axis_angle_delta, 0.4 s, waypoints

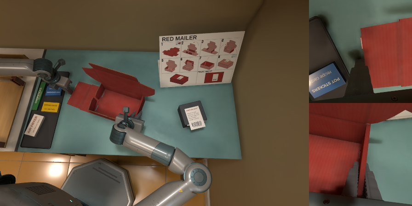R 611 -117 830, 62 6 -78, 15 -99 4, 10. L 554 306 812, 0 -2 -100, 13 -99 2, 0. Base. Camera 394 -321 1759, 31 15 -94, 44 -90 0

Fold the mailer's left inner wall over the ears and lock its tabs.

right position: 0.1 0.0 -0.2; rotation: -0.97 0.02 -0.26 0.7; gripper: 0.8
left position: 0.1 -0.7 1.6; rotation: -0.93 0.21 -0.29 0.6; gripper: 0.0
base: 0.0 0.0 -0.1
